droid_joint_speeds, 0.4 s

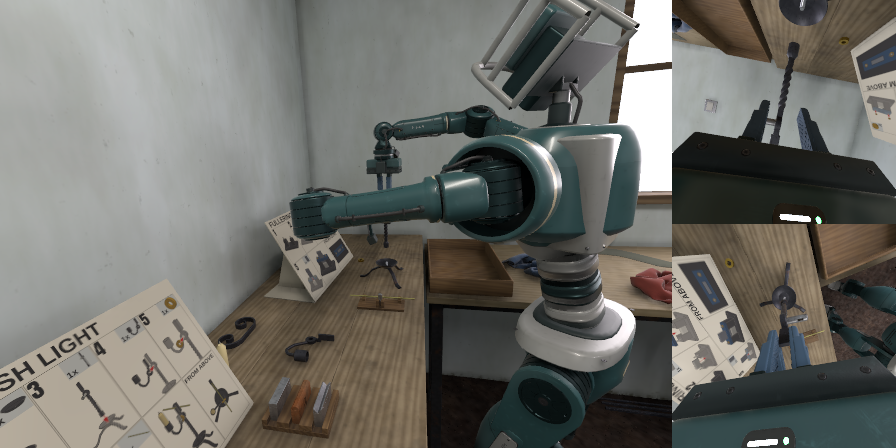R joints 116 11 -113 65 -59 86 -69, 543 -55 310, 0 1 -100, -89 -45 0, 16. L joints 82 42 -95 106 -100 17 2, 519 -5 231, 40 -81 -42, 90 44 0, 40. Torso joints 475. Base. Camera -197 761 498, 76 -60 -25, -64 -77 -7

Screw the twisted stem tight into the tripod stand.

[-0.08, 0.02, 0.03, 0.06, -0.10, -0.04, -0.40, 1.00, 0.44, 0.49, -0.05, 0.37, 0.56, 0.74, -0.24, 0.64, -0.002, 0.000, 0.000, 0.000]
